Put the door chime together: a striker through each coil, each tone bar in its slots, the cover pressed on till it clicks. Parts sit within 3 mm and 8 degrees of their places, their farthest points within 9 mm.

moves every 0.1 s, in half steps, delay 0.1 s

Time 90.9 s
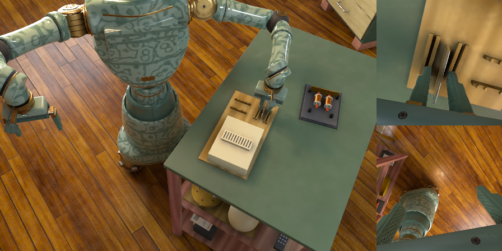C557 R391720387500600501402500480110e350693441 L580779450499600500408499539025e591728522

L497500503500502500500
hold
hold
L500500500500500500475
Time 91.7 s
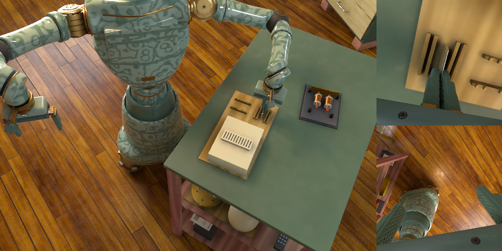C557 R391720387500600501402500480110e350693441 L579779451499600500408499539003e591728522

L501480502
L501460502
L501446502500498500500
L505440502500492500500
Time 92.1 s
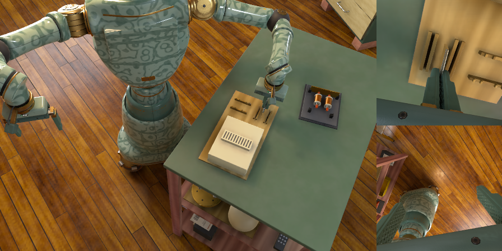C557 R391720387500600501402500480110e350693441 L580770451500600500408500538003e591725522

L526454501500478500500
L547474499500462500500
L566490498500444500500
L580498497500432500500
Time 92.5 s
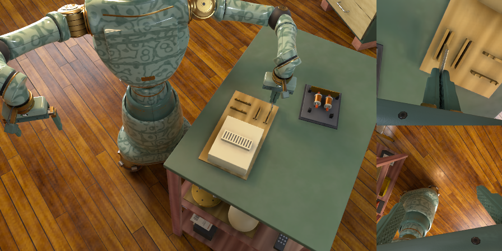C557 R391720387500600501402500480110e350693441 L591765450499600500400499505003e592722522

L586500495500428500500
L587502497499428498500
L587502497499428498500
L587502497497428499500
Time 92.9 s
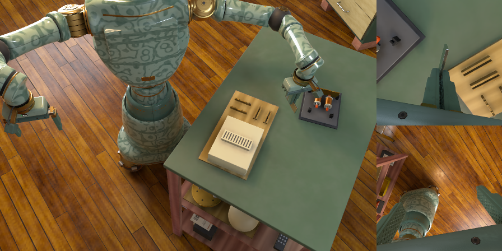C557 R391720387500600500402500480110e350693441 L608766449499600500409499459003e592722519

L587502497499428498500
L587502497499428498500
L587502497499428498500
L582504496499432498500
